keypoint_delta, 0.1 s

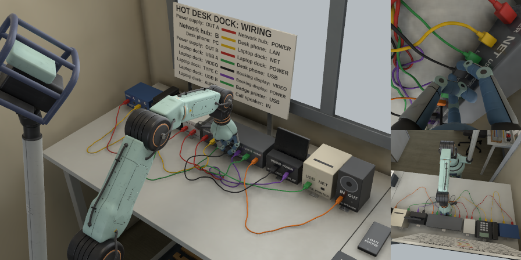R 38 1134 1457, 8 99 14, 66 -16 73, 24, tips 0 28 102, 17 0 147, -14 -1 147. Base. Camera 1179, -4 58 81, 100 7 0

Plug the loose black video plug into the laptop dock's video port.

R501501501513498515493501493t500500500i476504491m521504492 B500500500
